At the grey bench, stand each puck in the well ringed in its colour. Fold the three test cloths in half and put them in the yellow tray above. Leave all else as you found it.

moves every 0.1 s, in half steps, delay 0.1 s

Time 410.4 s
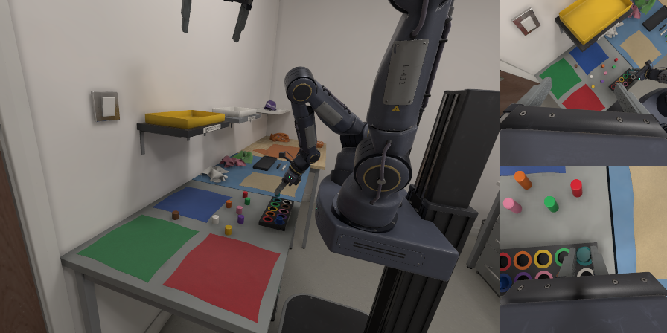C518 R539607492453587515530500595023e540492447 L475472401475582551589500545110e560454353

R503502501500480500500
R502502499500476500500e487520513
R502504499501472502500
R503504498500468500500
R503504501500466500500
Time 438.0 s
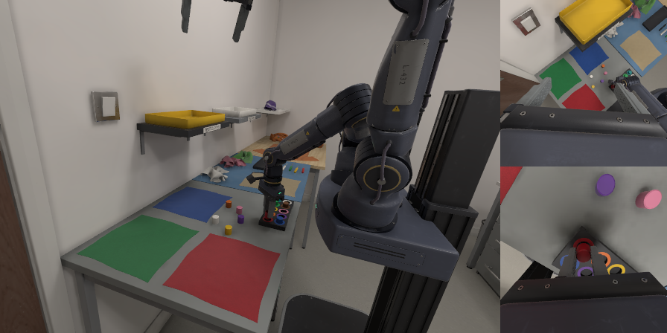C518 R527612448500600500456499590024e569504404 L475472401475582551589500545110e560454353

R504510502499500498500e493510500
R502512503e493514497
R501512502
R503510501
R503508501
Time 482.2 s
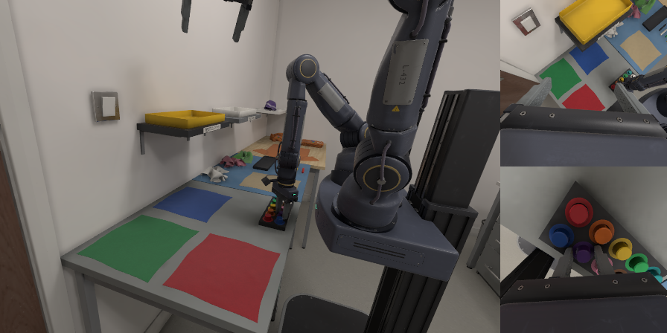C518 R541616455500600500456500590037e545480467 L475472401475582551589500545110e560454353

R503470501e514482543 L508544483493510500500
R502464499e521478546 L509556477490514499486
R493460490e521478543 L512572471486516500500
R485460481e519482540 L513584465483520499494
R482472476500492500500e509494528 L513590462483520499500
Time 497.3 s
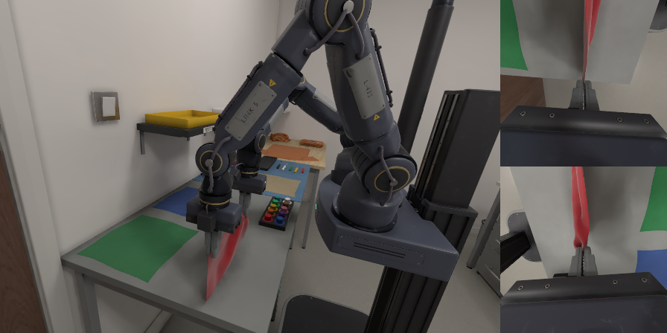C518 R502590411500600500405500532002e536492469 L485590361500600500595500468002e529467355

R501468502 L501468502
R501478502 L501476502
R503486501 L503484501
R503492501
hold
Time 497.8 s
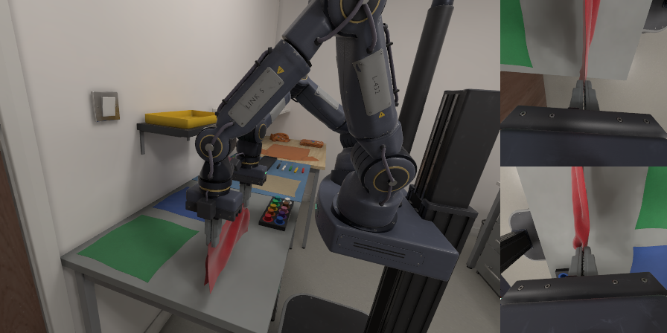C518 R502584411500600500405500532002e538489470 L485584361500600500595500468002e534464355

hold
hold
hold
R502498503
hold
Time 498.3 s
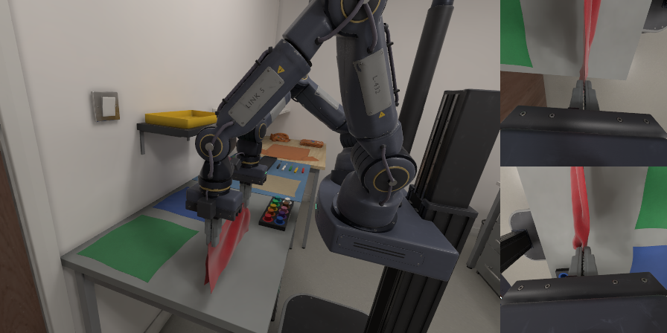C518 R502584411500600500405500532002e538488470 L485584361500600500595500468002e534464355

hold
R503500501
hold
hold
hold
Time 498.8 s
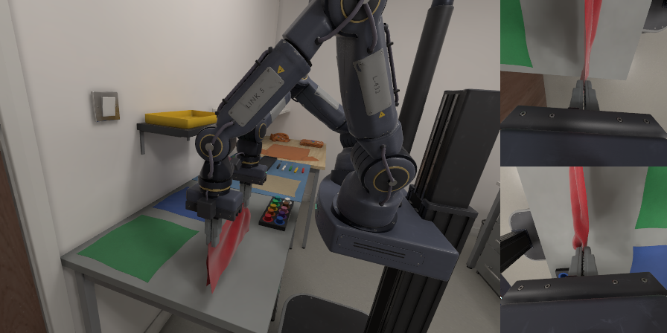C518 R502584411500600500405500532002e538488470 L485584361500600500595500468002e534464355

hold
hold
hold
hold
hold
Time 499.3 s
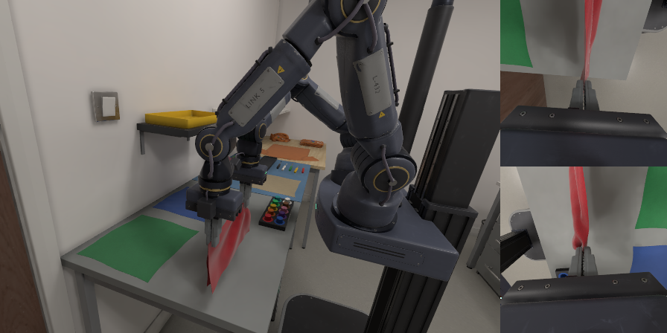C518 R502584411500600500405500532002e538488470 L485584361500600500595500468002e534464355

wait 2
R503492508 L502492506501500502500
R503484515501500502500 L503484515
R504476524501500504500 L503474522501500504500
R504470528502500506500 L503470529502500506500
R504464536503500508500 L503462534503500508500
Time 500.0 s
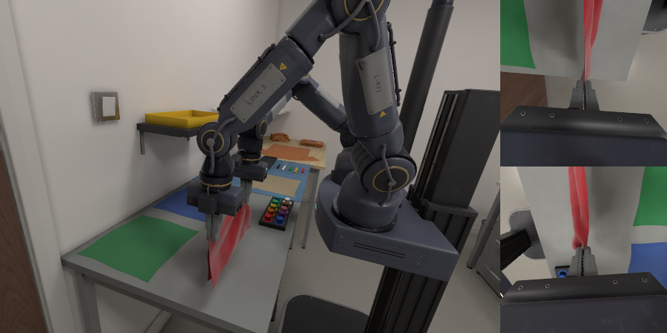C518 R502581413499600500405499532002e540486472 L485581364498600500595502468002e536463355

R503458541503500508500 L503458541503500508500
R502450547504500509500 L504450545504500509500
R502444554504500509500 L504444553504500509500
R503438558505500511500 L503438558505500511500
R503436563505502511500 L503434563503500512500
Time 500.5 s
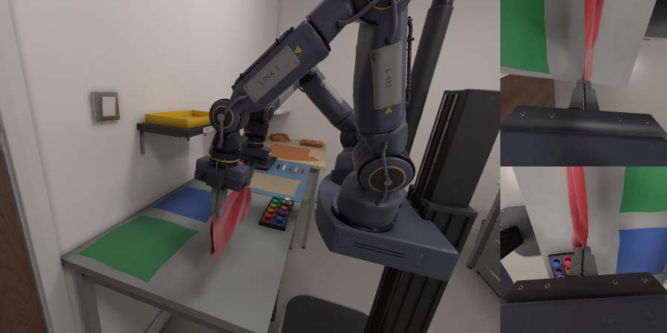C518 R503570424491600503406491532002e548476481 L485570374491600503594510468002e546458356

R504432564506502513500 L504432564503500512500
R504432564506500513500 L505432566503500512500
R504432564506500513500e559468545 L503432565506500513500
R504434564503500512500 L503432563506500513500
R503432565503500512500 L503430565506500513500
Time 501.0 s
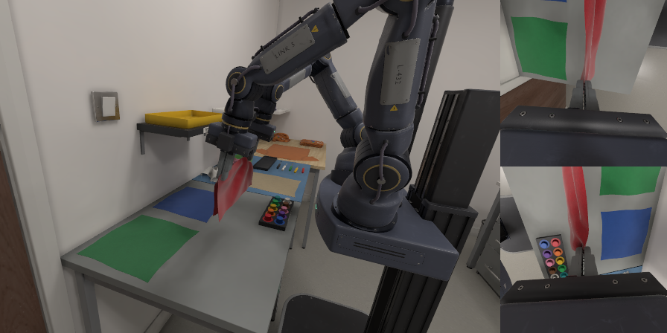C518 R503553440480598507407479532002e562466491 L486553391480598506593521469002e556454355

R503432563505500511500 L504432564503500512500
R503432563506500513500 L501432564503500512500
R501432564504500514500 L500434562504500514500
R501432567504500514500 L500432565506500513500
R498432566506500513500 L500432565504500514500
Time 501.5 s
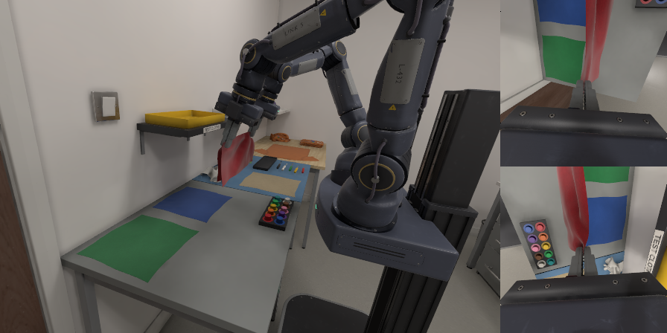C518 R503536457469595510410467531002e579459499 L486536407469594510589533470002e561454354

R495432565507500514500 L495432565505500516500
R493434565505500516500 L493434565505500516500
R491436566505502516500 L491436566505500516500
R486436567507502517500 L488436568505500516500
R483434569507500517500 L483436569507500517500
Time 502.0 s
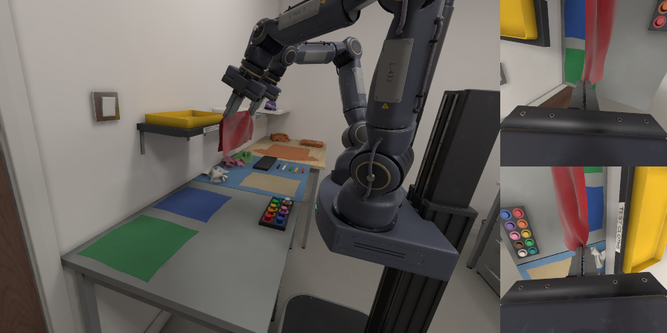C518 R501519474458589514415455529002e595456503 L484518424457589514584545472002e560453357

R480436568507500517500 L479438566507500517500
R473440568507500517500 L475440567507502517500
R468444567505500516500 L468442567505502516500
R459450568504500514500 L458448566504500514500
R451456564503500512500 L450458562503500512500
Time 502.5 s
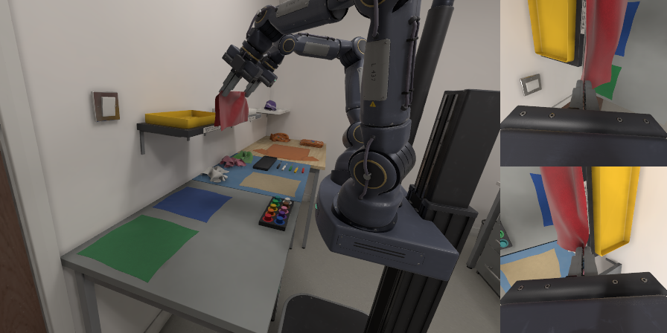C518 R495503492445582519423442526002e602455504 L478503442445581519577558474002e554453366

R440468559503500512500 L439468557503500512500
R433478551506502513500 L432478550505500511500
R423488544506502513500 L423488544506500513500
R419496537505500511500 L417496538504500514500
R416502536503500512500 L415502535503500512500
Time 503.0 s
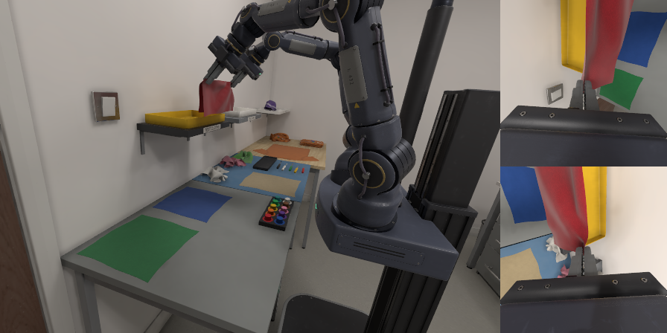C518 R479496506437575522429434524002e593458506 L461496457438575521571566476002e544456380

R417502534503500512500 L417502534503500512500
R418502532503500512500 L417502531505500511500
R421502533505500511500 L420502531505500511500
R429500530505500511500 L428502529505500511500
R437500525504500509500e444536506 L437500525504500509500
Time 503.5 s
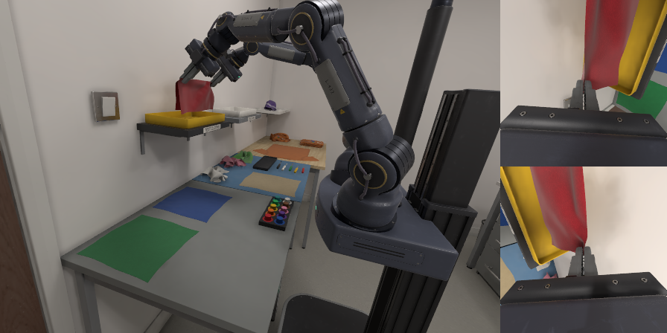C518 R457497516431568524435427522002e575465508 L439497466431568524565573478002e532465393

R447500521504500509500 L447500521503500508500
R453500519503500508500 L454500518503500508500
R462498515502500506500 L462500515503500508500
R471498510502500506500 L469498511502500506500
R478498507 L478498507
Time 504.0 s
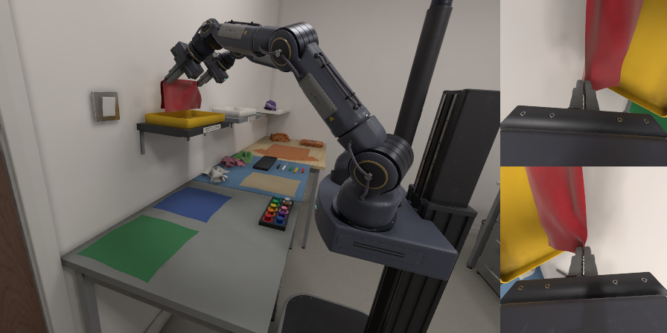C518 R443498522427564525440423520002e563473509 L426497471427563525560577480002e524474403

R487498506 L486498504
R495498503 L496500501501500502500
hold
L502498496
hold
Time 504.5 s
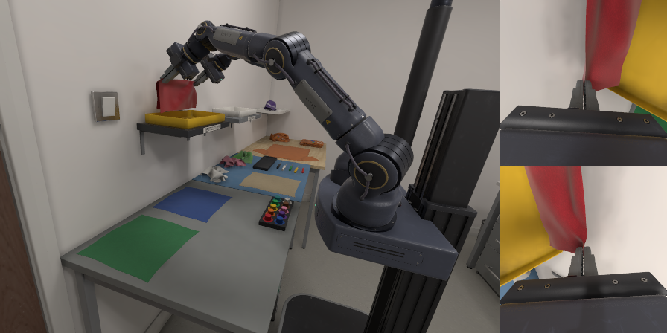C518 R439498524425562525442421520002e560475508 L421498473426562526559579480002e521478406

hold
hold
hold
R502498496
R504498495 L504498495
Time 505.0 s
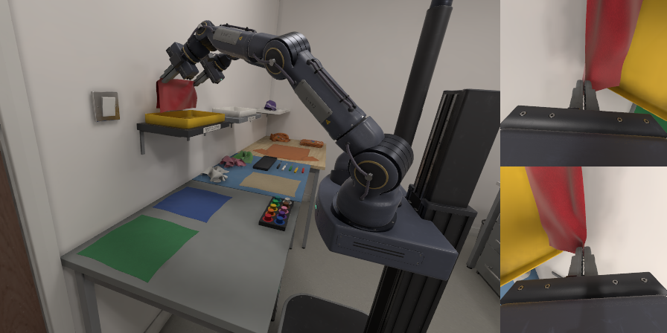C518 R439498524426562525442421520002e560475508 L421497473426562526558579480002e521478406

hold
hold
hold
R502498499
hold
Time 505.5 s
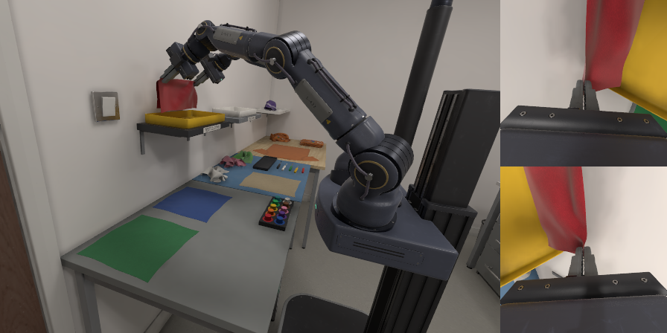C518 R439498523426562525442421520002e560475508 L421497473426562526558579480002e522477405

hold
R501502497 L501504497
R497506499 L499508498
R494512499 L496512501
R494514502499500498500 L494516502499500498500
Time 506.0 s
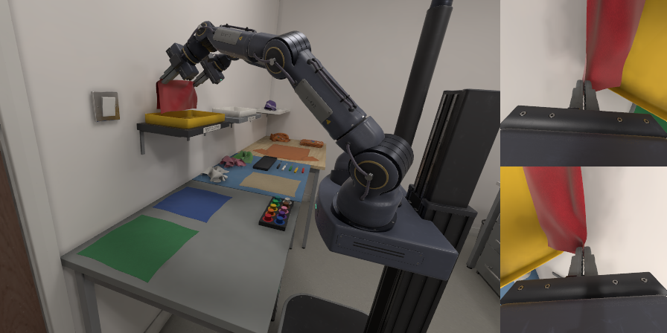C518 R438499523426562525442421520002e560476508 L421498473426562526558579480002e521477405

R491518501 L493520500
R491520501499500498500 L493524500499500498500
R494524499499500496500 L497526499498498497500
R501524497498500494500 L502526499497498495500
R513522494496500491500 L514524496496500491500
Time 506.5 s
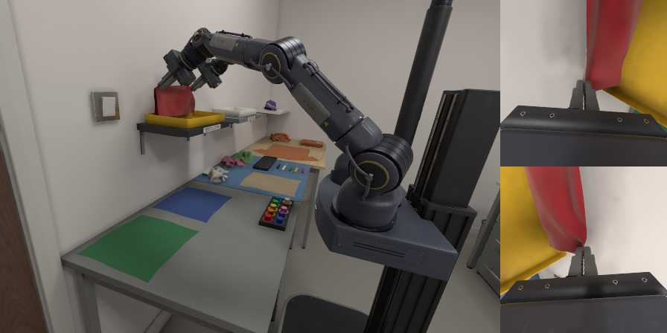C518 R436504524427564525440423521002e557478508 L419504474427563525560577480002e519481407

R523518492497500488500 L525518491497500488500
R530514487496500486500 L533514488496500486500
R532514486496500486500 L531512489496500486500
R530514487496500486500 L531516489496500486500
R528516488496500486500 L528516488496500486500
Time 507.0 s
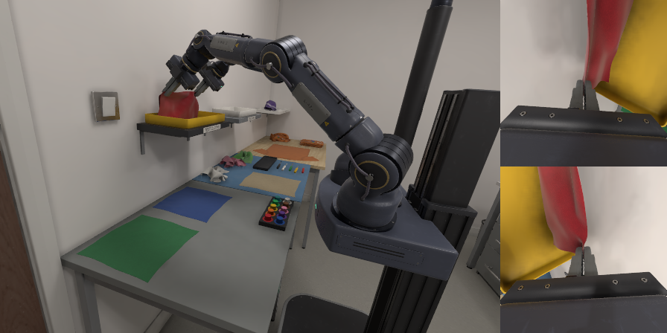C518 R441509522434572522432430523002e558478509 L424509472434572522568570477002e520480406

R527518490497500488500 L527516490497500488500
R523516492496500491500 L522516490498500489500
R519512492496500491500 L521514491496500491500
R516510495497500492500 L516512492497500492500
R511508495498500494500 L512508497498500494500
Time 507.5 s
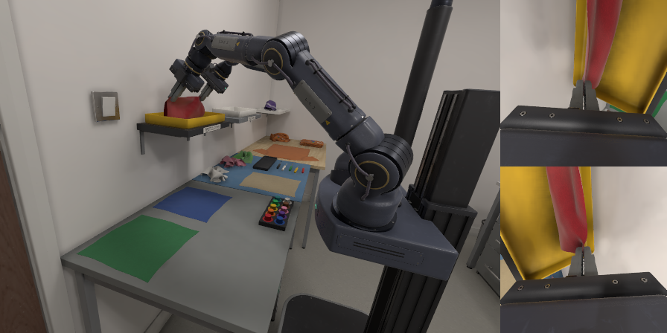C518 R447514520442579520425439526002e559477509 L430514470441579519575562475002e520478404

R509504496 L509504496
R505500497 L505500497499500498500
hold
hold
hold
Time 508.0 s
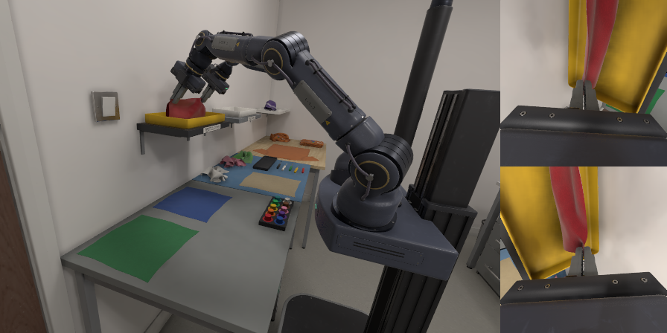C518 R448515519444581519424441526002e559477509 L431515469444581518576559474002e520478404

hold
R506502498499500498500 L508502497499500498500
R511506495499500496500 L511508495499500496500
R516512495497500492500 L516512495498500494500
R519514492496500491500 L517514493497500492500
R522520490496500491500 L522518493498500489500
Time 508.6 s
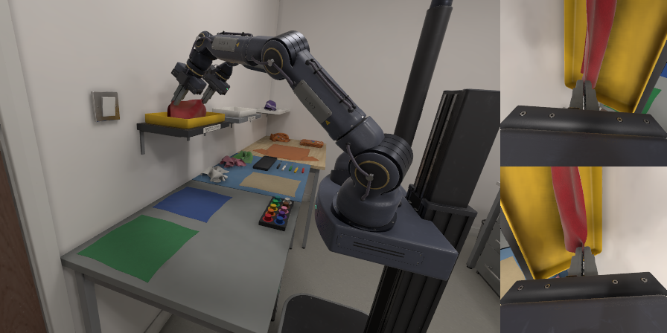C518 R450516519446582518422443527002e560477509 L433517469446582518578557474002e520478404

R525524491497500488500 L525524491497500488500
R528526491496500486500 L527526490496500486500
R527528490495500484500 L527528490496502486500
R525528491496500486500 L525530491496502486500
R522528490497500488500 L524528489497500488500
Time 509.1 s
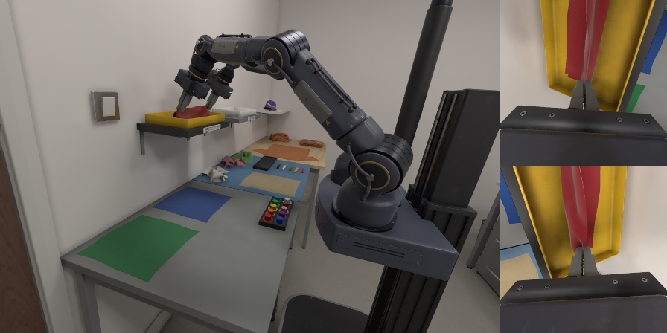C518 R456523517456588515416453529002e560477510 L439523467455588515583547471002e520478402

R521526491498500489500 L523528492497500488500
R519526492496500491500 L519524492496500491500
R516522495496500491500 L516522495497500492500
R514516496497500492500 L511518495498500494500
R509510496 L509512496499500496500
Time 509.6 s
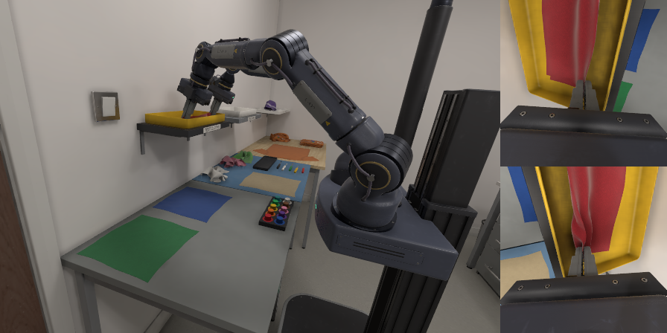C518 R460530515464593512412462530002e560478511 L443530466464592512587538470002e519478402

R508506497499500498500 L507506496
L505502497499500498500
R502500499
hold
hold
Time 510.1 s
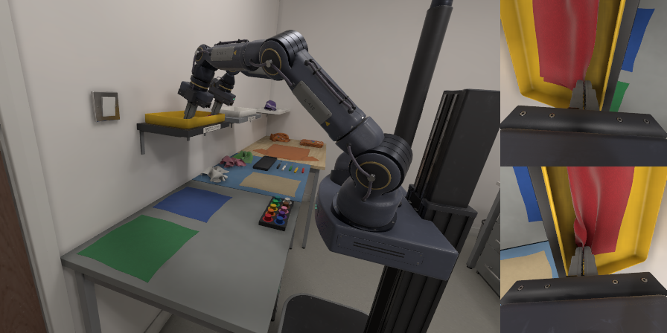C518 R461532515466593511412464530002e560478512 L444532465466593512588536470002e519478401

R503498498
R505498497501500497500
R505498497498500494500 L503498498499500498500
R507500496498500489500 L503498498499500496500
R508500497497500488500 L503500498499500496500
R509498496497500488500 L505500497498498494500
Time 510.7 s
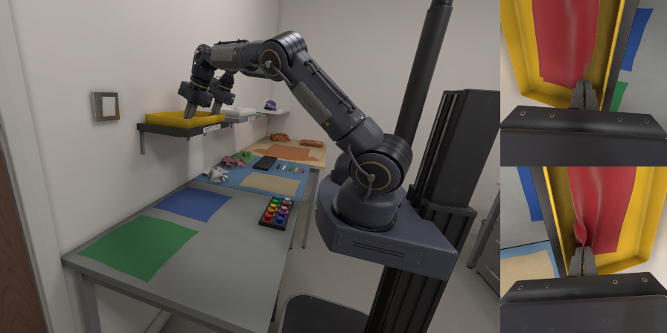C518 R462532515470595510410468531002e558479511 L445532465467594511589535469002e518479402

R509498496497500488500 L507498496
R509498496497498488500 L505500497497500495500
R508498497498500489500 L505500497
R506498498497500492500 L504500499498500497500
R506498498
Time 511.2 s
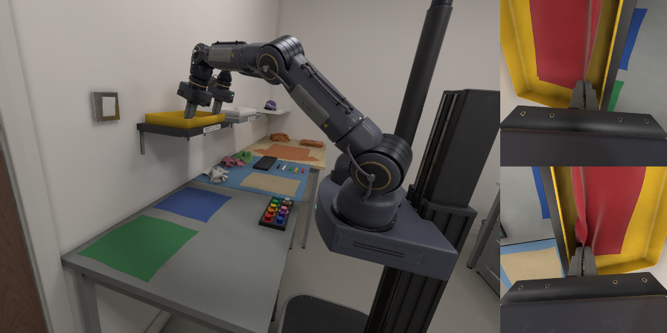C518 R463532514480598507407479531002e554482509 L445532465471595509590530469002e518481404

R503498498499500498500
hold
hold
hold
R503498498500500500511 L502498496502500499511
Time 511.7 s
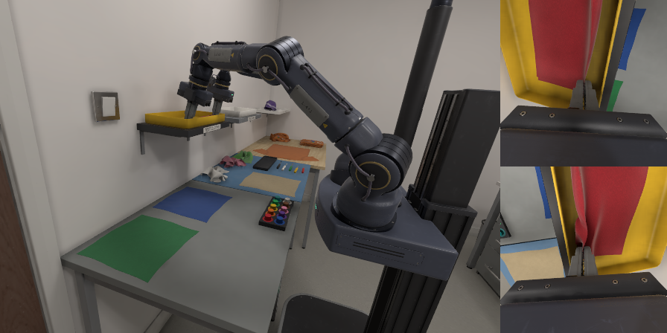C518 R464532514482598506407481531002e553483508 L445532465472596509591529469002e517481404

hold
hold
hold
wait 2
R503492498501500502500 L503492498
R503486498 L504486499499500503500
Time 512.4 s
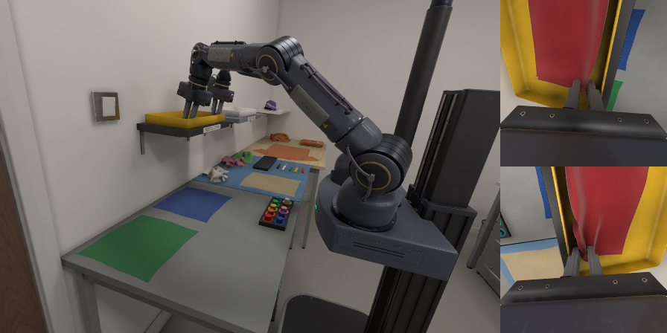C518 R464532514482598506407481531013e553483508 L445532465473596510591529470013e517481404

R503478498502500503500 L506478498
R504472499501500504505 L506472498501500502505
R506464498502500506500 L507464496502500503500
R508460497503500508511e512490504 L509460496501500504511
R510460493503500512500 L514460496502500506500
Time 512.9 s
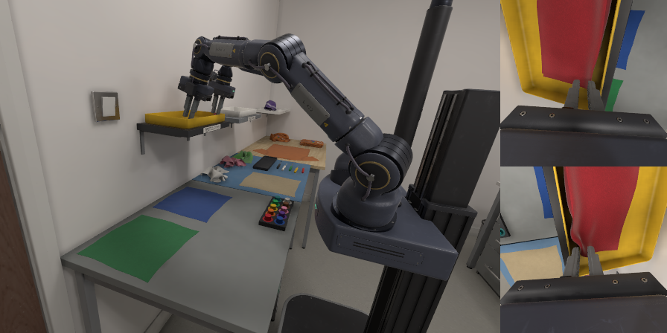C518 R464526514479598507408478531018e555480508 L446527465471595510590531470018e519479404

R511462495504500517505 L514462496503500508505
R511462495507500517500 L514462493504500509500
R511466495505500516505 L514466493504500509505
R509474496503500512500 L513472494503500508500
R508478497502500511506 L509476496502500506506
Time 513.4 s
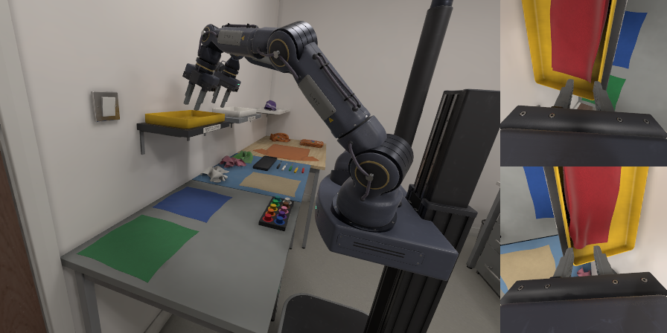C518 R466517513467594512411465530034e564474510 L449517464464593512588538470034e523473400

R505484497503500508500 L508484497
R505488497 L505490497499500503500
R502496496501500502500 L505494497
hold
R502498499
